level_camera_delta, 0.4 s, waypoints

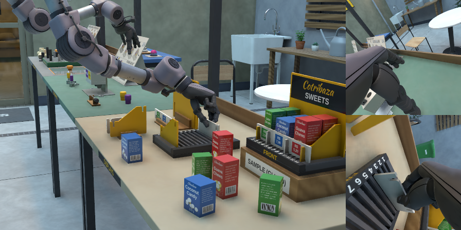R 120 386 1395, 25 82 -51, 89 2 45, 0, tips 15 40 124, 21 55 125, 5 54 125, -12 43 55, -28 40 51. L -183 208 2041, 19 97 13, -21 17 -96, 96, tips 15 12 123, 26 -105 124, 5 -106 125, -16 -106 122, -40 -102 103. Base. Camera 460, 0 25 97, 100 -1 0

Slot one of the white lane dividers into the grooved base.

R500518500500500500500t504528487i499486494m500487493r500500500l500500500 L500500500500500500500 B500500500
